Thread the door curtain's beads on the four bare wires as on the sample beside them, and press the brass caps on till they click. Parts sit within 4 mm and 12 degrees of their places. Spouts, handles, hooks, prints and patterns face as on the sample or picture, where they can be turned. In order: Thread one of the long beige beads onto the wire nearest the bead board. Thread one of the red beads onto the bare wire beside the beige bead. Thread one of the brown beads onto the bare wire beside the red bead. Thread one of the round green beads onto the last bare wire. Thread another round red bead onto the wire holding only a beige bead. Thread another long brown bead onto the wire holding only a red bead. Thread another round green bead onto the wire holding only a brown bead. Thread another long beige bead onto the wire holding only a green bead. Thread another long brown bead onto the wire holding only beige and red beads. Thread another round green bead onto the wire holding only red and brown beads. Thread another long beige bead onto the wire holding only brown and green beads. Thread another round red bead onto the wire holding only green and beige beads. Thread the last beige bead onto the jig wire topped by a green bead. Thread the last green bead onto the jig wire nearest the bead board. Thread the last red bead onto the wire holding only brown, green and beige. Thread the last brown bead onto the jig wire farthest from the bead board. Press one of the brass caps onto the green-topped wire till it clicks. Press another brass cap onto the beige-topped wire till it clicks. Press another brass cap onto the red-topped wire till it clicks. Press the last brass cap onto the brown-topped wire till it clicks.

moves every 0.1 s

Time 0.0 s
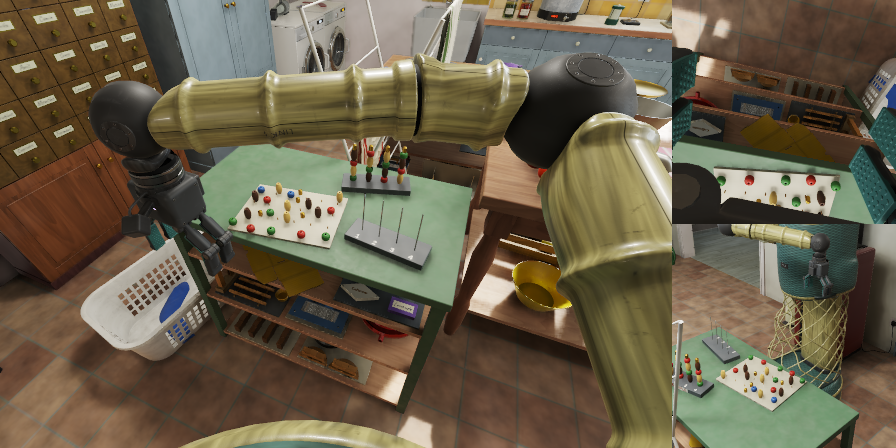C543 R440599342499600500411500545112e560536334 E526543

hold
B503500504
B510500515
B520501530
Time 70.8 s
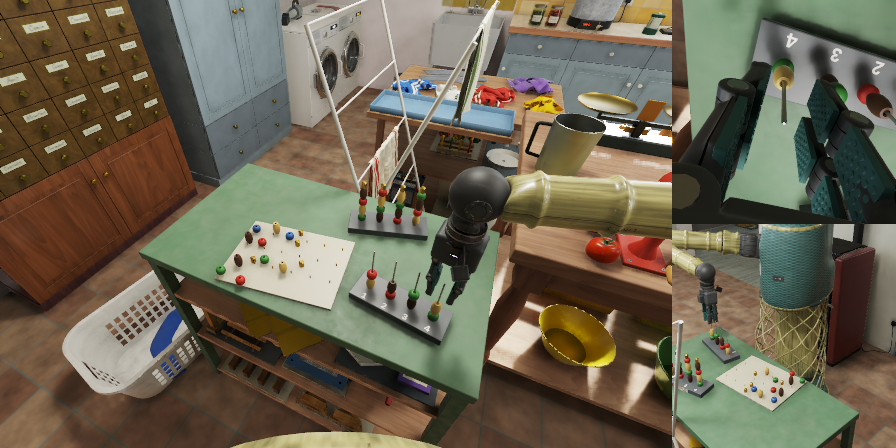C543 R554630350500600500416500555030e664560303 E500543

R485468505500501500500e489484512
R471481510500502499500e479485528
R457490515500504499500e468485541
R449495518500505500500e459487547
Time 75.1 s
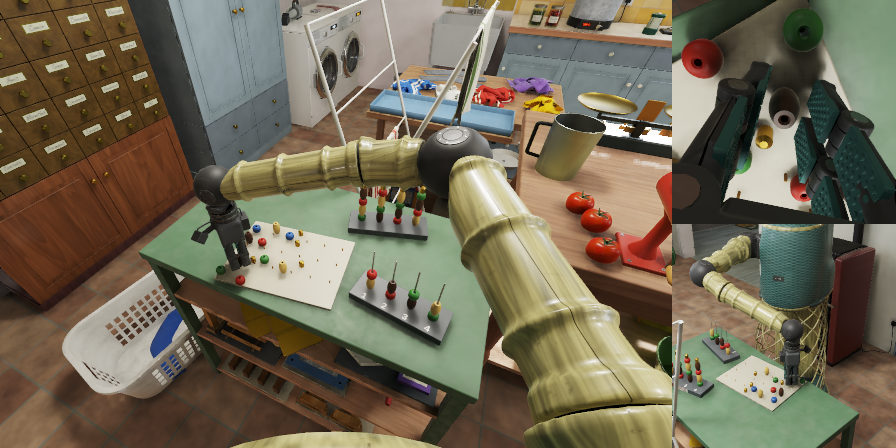C543 R435659393500600500453500588026e547570365 E500543

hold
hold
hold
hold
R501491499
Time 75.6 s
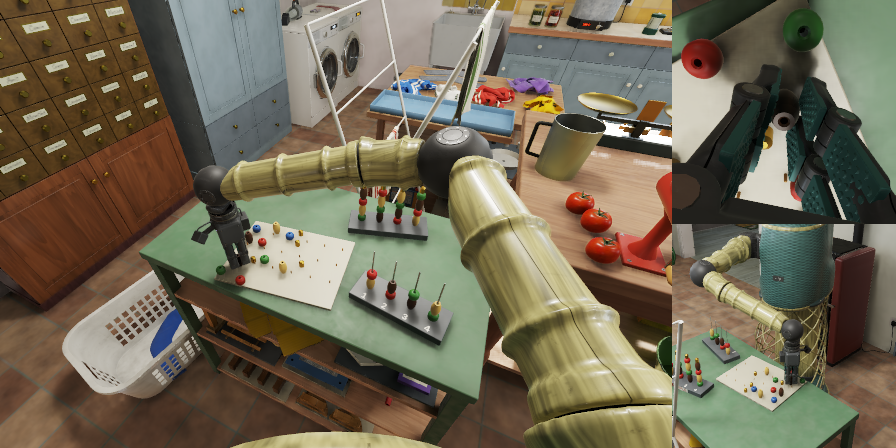C543 R435659393500600500453500588017e547570365 E500543

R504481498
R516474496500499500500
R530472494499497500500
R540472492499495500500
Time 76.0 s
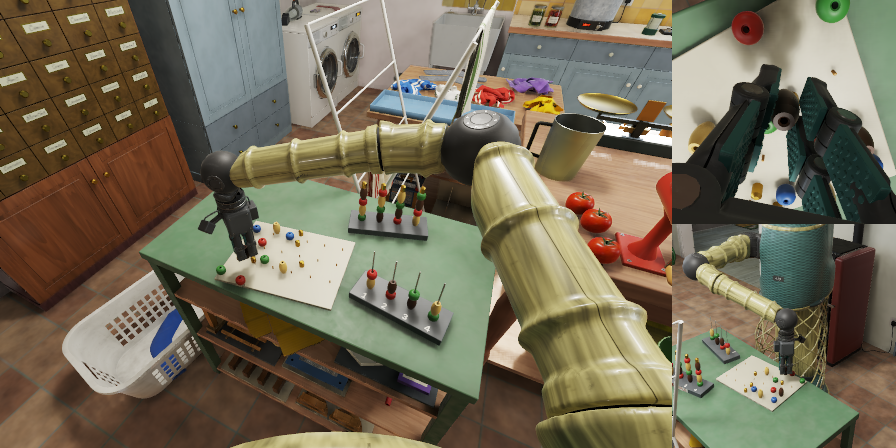C543 R444648391500600500450499587017e556564364 E500543

R545475490499494500500
R547477490499492499500e548487494
R548478490499491499500
R549479490499491499500
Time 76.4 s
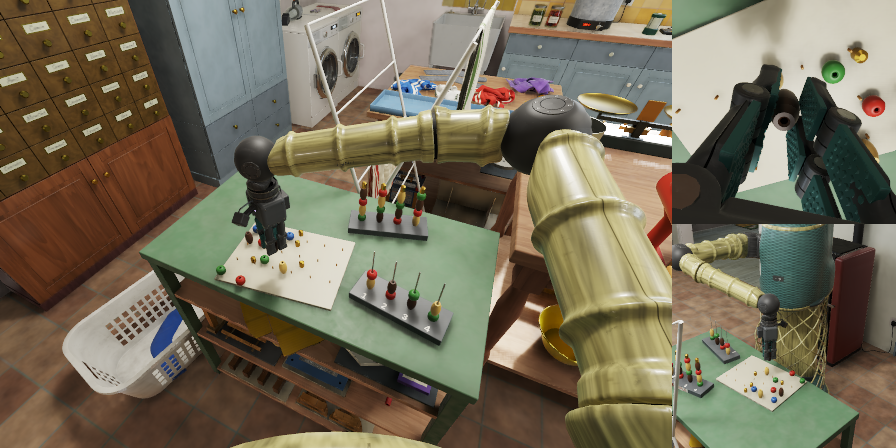C543 R464638387500600500440499580017e577557362 E500543

R549480489499490500500
R549481489499490500500
R550482489500490499500
R550483489500490499500e548494481
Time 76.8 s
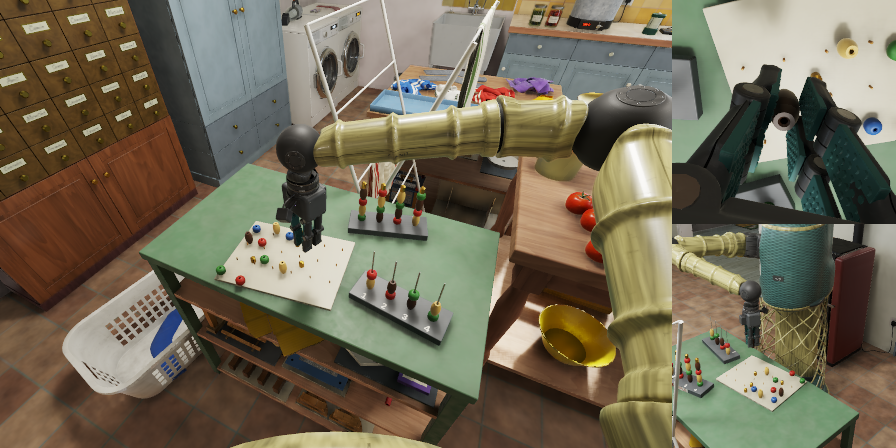C543 R486630382500600501429499570017e598551355 E500543

R550484489499490499500
R551485490499490499500
R550486490499491499500
R549488489499493499500
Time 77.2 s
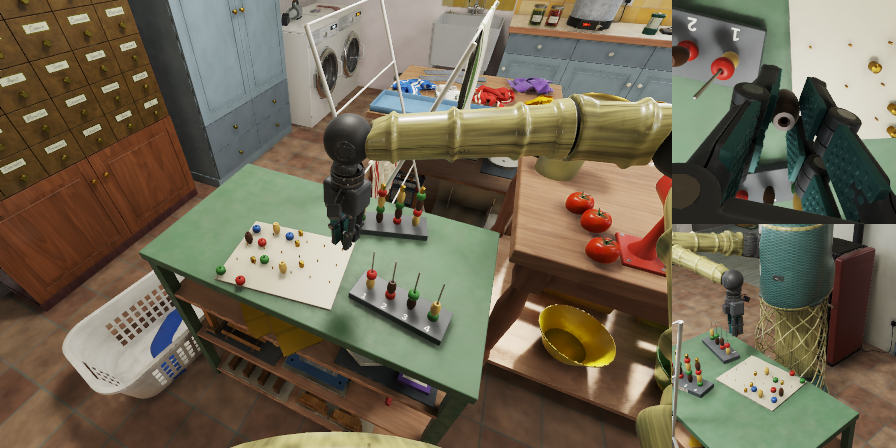C543 R508624377500600500420500559017e619549345 E500543

R547491489499494500500e543502472
R537494492499495500500e534504477
R526497495e522503484
R512499498500499499500
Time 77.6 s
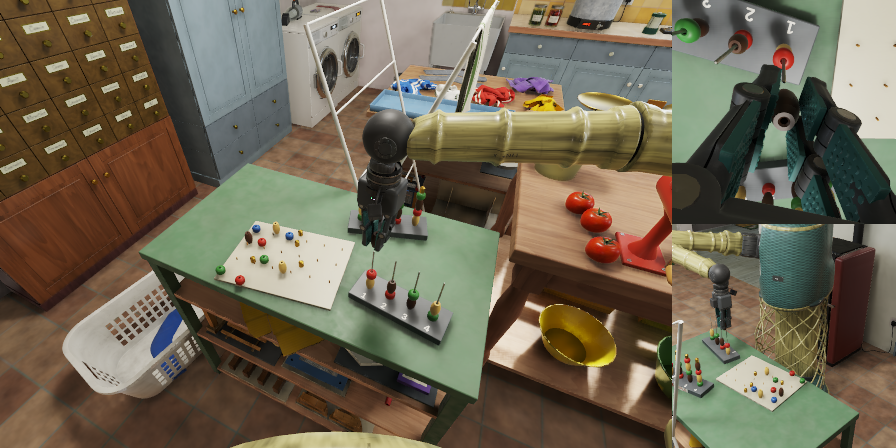C543 R522621374499600500417500555017e634550335 E500543

hold
hold
R500500500
hold
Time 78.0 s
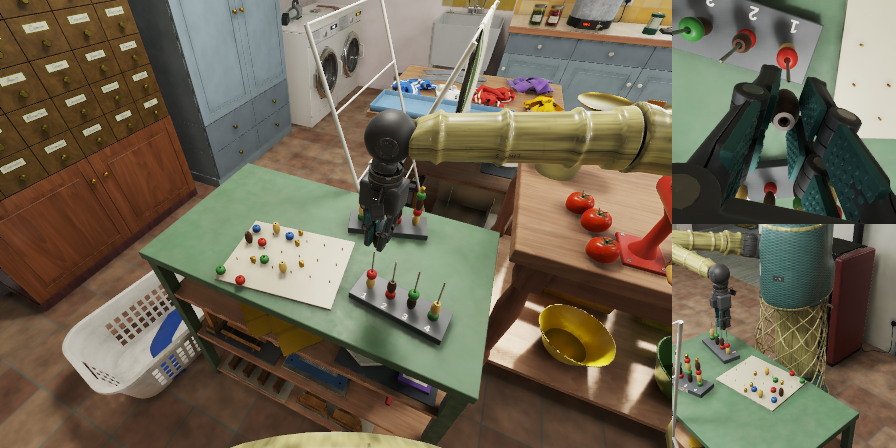C543 R522621374500600500416500555017e635550334 E500543

R498500498
R496501494
R495503493
R497505496
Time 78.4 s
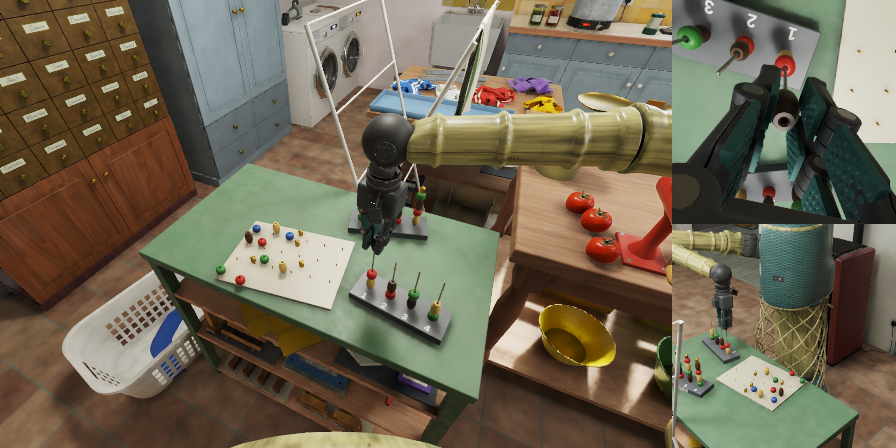C543 R521622372500600500416500555017e634550334 E500543

R499507499
R500509500
R499516500
R499526500
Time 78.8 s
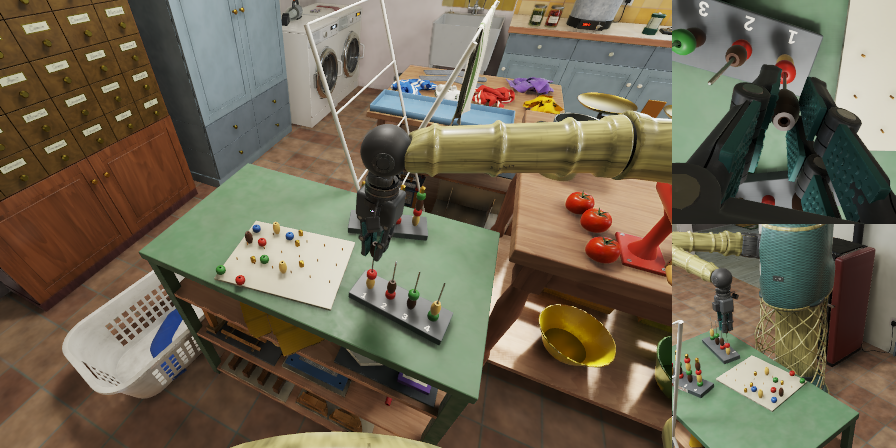C542 R521628372500600500416500555017e634552335 E500543

R500531500
R500531500e499516504
R500523499e499514503
R500514499e499510502
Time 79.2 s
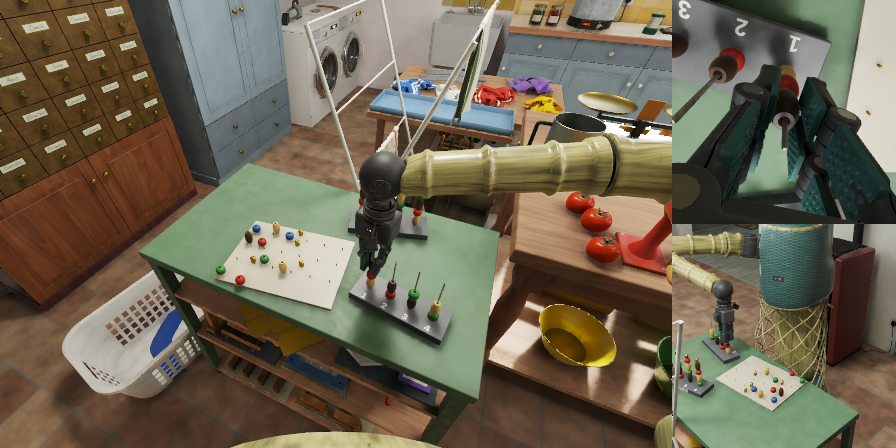C543 R521640372500600500416500555017e633558337 E500543

R500505500500500500516
hold
hold
hold
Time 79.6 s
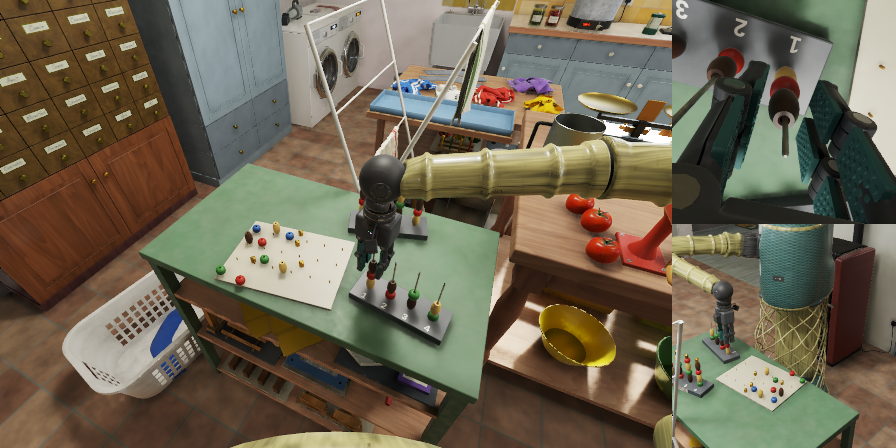C543 R521641372500600500416500555033e633559337 E500543

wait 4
R499500499
hold
hold
R499500500
hold
R499498500
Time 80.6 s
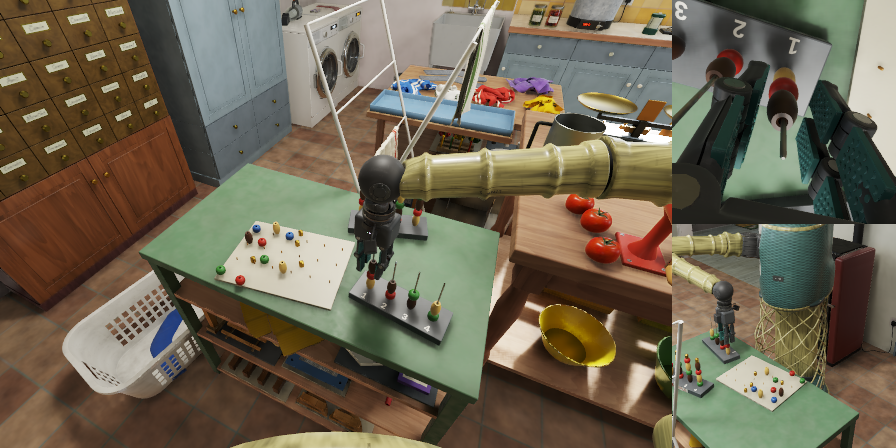C543 R521641372500600500416500555033e633559337 E500543

R500489500
R500479500
R500467500
R498459500
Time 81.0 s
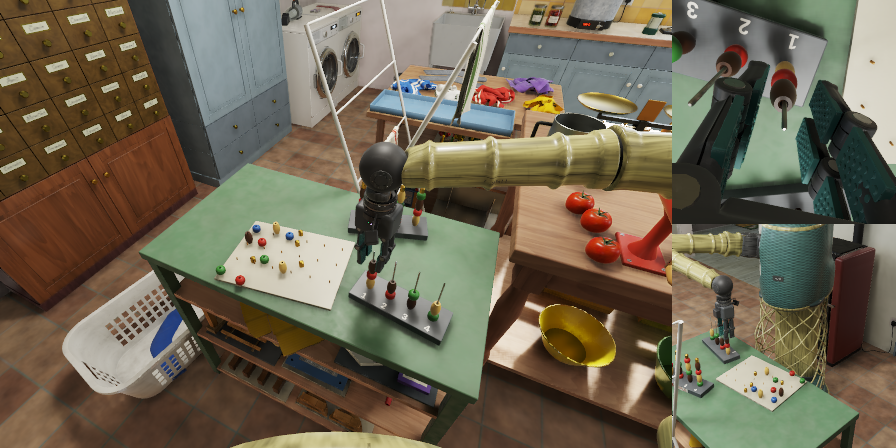C543 R521632372500600500416500555033e633554336 E500543

R490464501
R479475502e483489510
R463487506e470493520
R451494507e457494527
